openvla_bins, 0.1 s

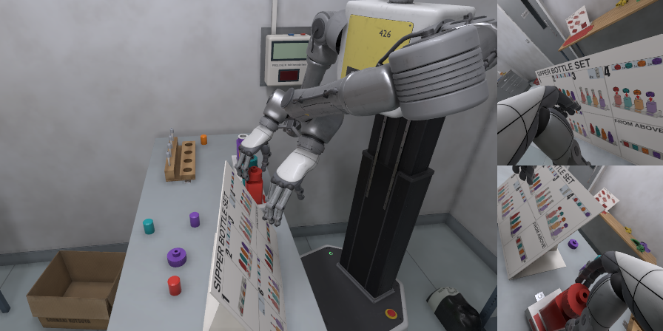R 20 21 1035, -1 85 52, -81 30 -50, 59, tips 12 12 134, 26 88 135, 7 87 136, -11 43 67. L 89 98 791, 0 86 51, 68 -37 63, 104, tips 9 10 133, 25 -112 135, 6 -113 135, -11 -113 131. Base. Camera 696, 1 -86 -51

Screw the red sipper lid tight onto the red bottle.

128 128 128 128 97 110 149 128 128 128 128 128 128 128 128 128 128 128 128 128 128 128 128 128 128 255 128 128 128 128 128 128 128 128 128 128 128 128 128 128 128
